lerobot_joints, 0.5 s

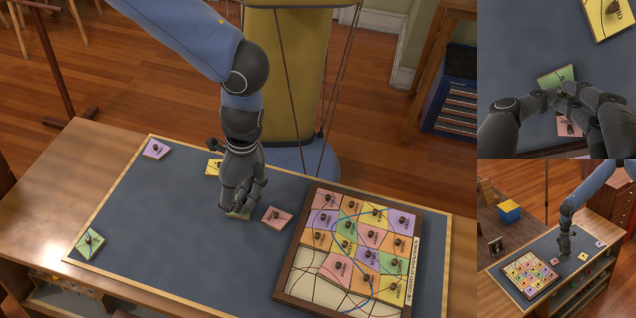R joints 103 33 -124 107 -61 3 22, 723 -177 840, 0 1 -100, -76 65 0, 0, tips 0 -10 176, 15 16 178, -15 5 175. Torso joints 711. Base. Camera 1330 -193 1646, -68 1 -74, 1 100 0
{"j1.pos": 102.9, "j2.pos": 32.9, "j3.pos": -124.0, "j4.pos": 107.1, "j5.pos": -60.9, "j6.pos": 2.5, "j7.pos": 21.8, "grip.pos": 0, "thumb_x.pos": 0.0, "thumb_y.pos": -10.3, "thumb_z.pos": 175.6, "index_x.pos": 15.2, "index_y.pos": 15.8, "index_z.pos": 178.0, "middle_x.pos": -15.2, "middle_y.pos": 4.7, "middle_z.pos": 175.4, "t1.pos": 711.1, "forward.pos": 0.0, "left.pos": 0.0, "turn_left.pos": 0.0}

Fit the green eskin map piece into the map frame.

{"j1.pos": 103.5, "j2.pos": 30.7, "j3.pos": -119.6, "j4.pos": 103.8, "j5.pos": -65.4, "j6.pos": 5.6, "j7.pos": 43.4, "grip.pos": 0, "thumb_x.pos": 0.0, "thumb_y.pos": -3.3, "thumb_z.pos": 172.5, "index_x.pos": 15.2, "index_y.pos": 8.0, "index_z.pos": 175.2, "middle_x.pos": -15.2, "middle_y.pos": 3.6, "middle_z.pos": 174.9, "t1.pos": 712.4, "forward.pos": 0.0, "left.pos": 0.0, "turn_left.pos": 0.0}
